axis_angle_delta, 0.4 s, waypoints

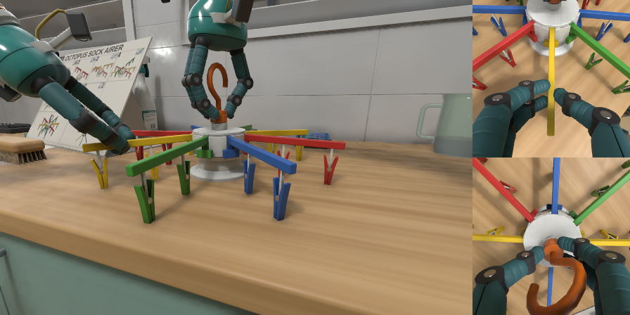R 541 25 993, 0 0 -100, -50 86 0, 14, tips 0 -16 145, 12 15 146, -12 16 146. L 479 158 954, 27 -60 -75, -91 -41 0, 2, tips 0 10 145, 12 -9 146, -12 -9 147. Base. Head 0 14. Camera 195 0 1003, 97 0 -25, 0 -100 0

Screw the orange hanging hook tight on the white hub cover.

right position: -0.1 0.0 0.0; rotation: 0.00 0.00 -1.00 55.2; gripper: 0.0; thumb: 0.0 2.3 -1.1; index: 0.0 -1.7 -0.7; middle: 0.0 -2.0 -0.8
left position: 0.0 0.0 0.0; gripper: 0.0; thumb: 0.0 -1.1 -0.5; index: 0.0 0.7 -0.3; middle: 0.0 0.9 -0.4
base: 0.0 0.0 0.0
